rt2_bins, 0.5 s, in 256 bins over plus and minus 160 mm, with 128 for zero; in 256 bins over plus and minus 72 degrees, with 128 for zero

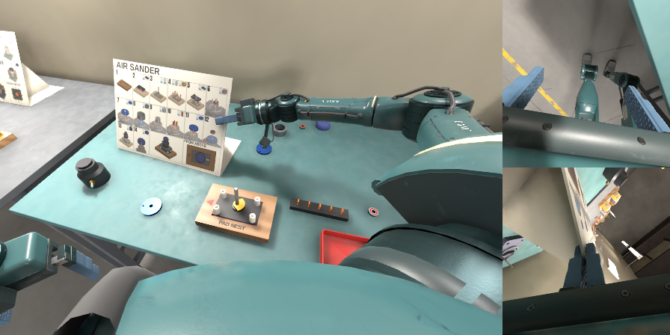R 596 -219 158, 60 74 -30, -55 66 51, 3. L 318 201 154, -1 0 -100, 0 -100 0, 110. Base. Head -30 48. Camera 97 -39 527, 58 -33 -74, -50 -87 0

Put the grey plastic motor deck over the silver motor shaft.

0 129 137 134 127 127 126 255 128 128 128 128 128 128 0 128 128 128 128 128
